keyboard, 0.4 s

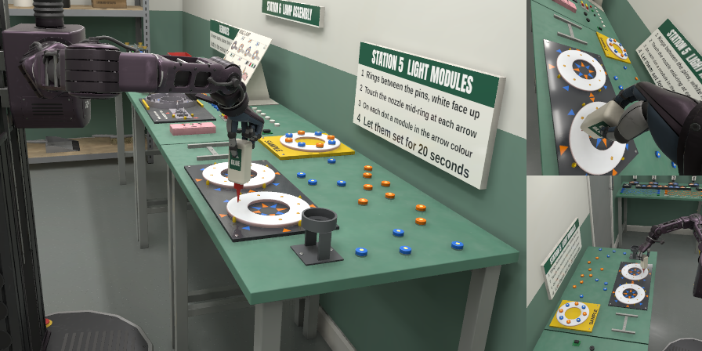R -35 373 1199, 0 100 0, 51 0 86, 30, tips 13 17 104, 20 60 105, 5 60 106, -9 36 47, -18 35 43. Base. Camera 1303, 1 34 94, 100 -4 0

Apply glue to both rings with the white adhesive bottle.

> a1 f7 s17 x15
